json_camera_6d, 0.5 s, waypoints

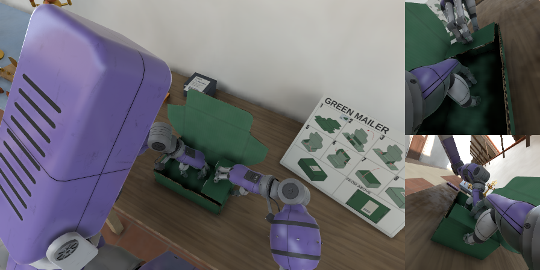R 76 163 784, -41 38 83, -72 -69 -4, 51, tips 15 14 124, 23 80 125, 6 80 125, -10 40 66. L -34 143 880, -6 63 77, -100 -3 -6, 34, tips 16 -21 124, 24 -70 125, 6 -71 125, -10 -40 65. Base. Camera 788, 6 -63 -77
{"right": {"position": [0.076, 0.163, 0.784], "rotation": [-0.558, 0.620, -0.551, -0.724, -0.689, -0.042], "gripper": 0.051, "thumb": [0.015, 0.014, 0.124], "index": [0.023, 0.080, 0.125], "middle": [0.006, 0.080, 0.125], "ring": [-0.010, 0.040, 0.066]}, "left": {"position": [-0.034, 0.143, 0.880], "rotation": [0.018, 0.775, -0.632, -0.998, -0.025, -0.059], "gripper": 0.034, "thumb": [0.016, -0.021, 0.124], "index": [0.024, -0.070, 0.125], "middle": [0.006, -0.071, 0.125], "ring": [-0.010, -0.040, 0.065]}, "base": [0.000, 0.000, 0.000]}

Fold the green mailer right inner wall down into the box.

{"right": {"position": [0.075, 0.162, 0.786], "rotation": [-0.555, 0.621, -0.553, -0.740, -0.672, -0.012], "gripper": 0.052, "thumb": [0.015, 0.014, 0.124], "index": [0.024, 0.081, 0.125], "middle": [0.006, 0.080, 0.125], "ring": [-0.010, 0.040, 0.065]}, "left": {"position": [-0.037, 0.150, 0.889], "rotation": [0.018, 0.773, -0.634, -0.998, -0.026, -0.060], "gripper": 0.034, "thumb": [0.016, -0.023, 0.124], "index": [0.024, -0.072, 0.125], "middle": [0.006, -0.072, 0.125], "ring": [-0.010, -0.040, 0.065]}, "base": [0.000, 0.000, 0.000]}
